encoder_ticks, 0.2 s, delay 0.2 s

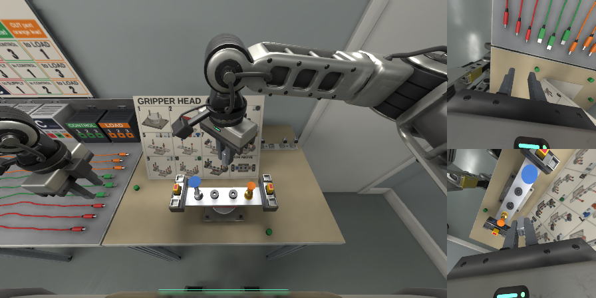R joints 90 17 -83 111 -87 97 -43, 343 -5 1074, 1 0 -100, 69 72 0, 13. L joints 87 90 -97 130 -96 82 131, 301 350 992, 0 0 -100, 100 1 0, 29. Torso joints 490. Base. Head 0 49. Camera 118 0 1360, 66 0 -75, 0 -100 0
3077,2244,1105,3306,1054,3150,1561,13,3040,3070,944,3525,951,2985,3537,29,490,0,0,2048,2048,2603

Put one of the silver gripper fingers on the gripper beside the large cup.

3081,2049,1096,3226,1045,3143,1371,0,3040,3070,944,3525,951,2984,3537,29,490,0,0,2048,2048,2602
